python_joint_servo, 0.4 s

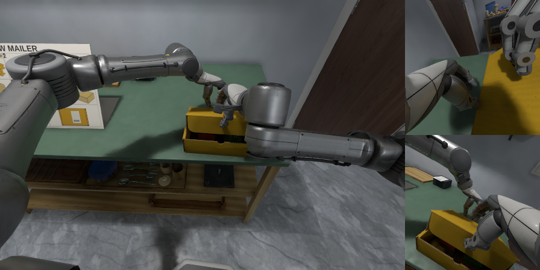R joints 57 39 -65 132 20 -86 92, 571 5 152, 19 28 -94, 97 12 23, 58, tips 13 15 134, 25 89 135, 7 88 135, -11 89 131. L joints 74 42 -75 87 95 -44 6, 700 24 67, -21 -15 -97, -60 80 0, 26, tips 15 -29 134, 25 -72 135, 6 -72 135, -11 -73 131. Torso joints 626. Base. Camera 132 9 561, 64 8 -76, 12 -99 0
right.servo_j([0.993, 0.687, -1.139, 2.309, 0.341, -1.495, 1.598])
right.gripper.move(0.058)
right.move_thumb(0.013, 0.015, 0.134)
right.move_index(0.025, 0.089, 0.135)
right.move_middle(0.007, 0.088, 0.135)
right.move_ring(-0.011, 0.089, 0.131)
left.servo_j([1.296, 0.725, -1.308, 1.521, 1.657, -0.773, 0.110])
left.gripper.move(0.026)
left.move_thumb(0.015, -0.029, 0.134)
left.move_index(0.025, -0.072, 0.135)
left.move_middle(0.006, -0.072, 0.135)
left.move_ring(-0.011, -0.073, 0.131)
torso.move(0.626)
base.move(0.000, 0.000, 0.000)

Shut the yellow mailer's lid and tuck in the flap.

right.servo_j([0.978, 0.694, -1.151, 2.301, 0.278, -1.457, 1.607])
right.gripper.move(0.041)
right.move_thumb(0.015, 0.028, 0.133)
right.move_index(0.024, 0.088, 0.135)
right.move_middle(0.007, 0.089, 0.136)
left.servo_j([1.297, 0.728, -1.312, 1.530, 1.648, -0.769, 0.127])
left.gripper.move(0.029)
left.move_thumb(0.014, -0.026, 0.134)
